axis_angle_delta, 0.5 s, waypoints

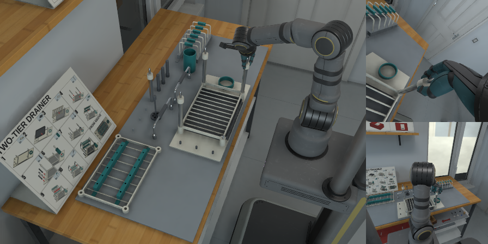R 351 -222 199, -1 2 -100, -18 -98 -2, 16, tips 14 25 104, 21 54 105, 6 55 105. Base. Camera 156 947 1141, 25 -63 -74, -93 -37 0

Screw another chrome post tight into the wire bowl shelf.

position: -0.1 -0.2 0.2; rotation: -0.04 -0.01 -1.00 30.9; gripper: 2.2; thumb: 0.0 -0.3 0.0; index: 0.0 0.3 0.0; middle: 0.0 0.3 0.0
base: 0.0 0.0 0.0
